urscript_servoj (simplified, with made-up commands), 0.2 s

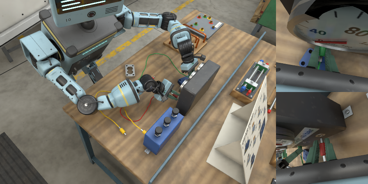R joints 100 1 -67 77 42 -53 84, 644 166 55, 56 61 -57, 5 -70 -71, 16. L joints 112 57 -74 100 63 -75 46, 637 342 57, 53 2 -85, 6 -100 1, 16. Torso joints 337. Base. Camera 899 -490 928, -38 48 -79, 72 69 6
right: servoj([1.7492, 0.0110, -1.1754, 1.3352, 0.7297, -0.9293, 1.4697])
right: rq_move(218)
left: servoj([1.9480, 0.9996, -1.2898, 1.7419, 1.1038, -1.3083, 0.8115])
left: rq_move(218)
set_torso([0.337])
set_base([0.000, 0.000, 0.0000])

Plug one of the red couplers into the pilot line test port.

right: servoj([1.7307, 0.0098, -1.1837, 1.3745, 0.6080, -0.9489, 1.5610])
right: rq_move(255)
left: servoj([1.9482, 0.9992, -1.2899, 1.7412, 1.1084, -1.3102, 0.8092])
left: rq_move(254)
set_base([0.000, 0.000, -0.0002])
